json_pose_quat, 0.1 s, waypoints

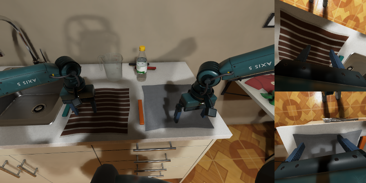R 383 -293 985, 0 0 -100, 0 100 0, 110. L 502 122 986, 0 0 -100, 6 100 0, 64. Base. Head -12 42. Camera 111 -17 1413, 73 -15 -67, -21 -98 0
{"right": {"position": [0.383, -0.293, 0.985], "rotation": [0.001, 0.001, 1.000, 0.000], "gripper": 0.110}, "left": {"position": [0.502, 0.122, 0.986], "rotation": [0.001, -0.030, -1.000, 0.002], "gripper": 0.064}, "base": [0.000, 0.000, 0.000], "head": [-0.209, 0.732]}

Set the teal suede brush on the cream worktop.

{"right": {"position": [0.382, -0.293, 0.984]}, "left": {"position": [0.535, 0.165, 0.983], "rotation": [0.001, -0.044, -0.999, 0.000], "gripper": 0.054}, "head": [-0.206, 0.732]}
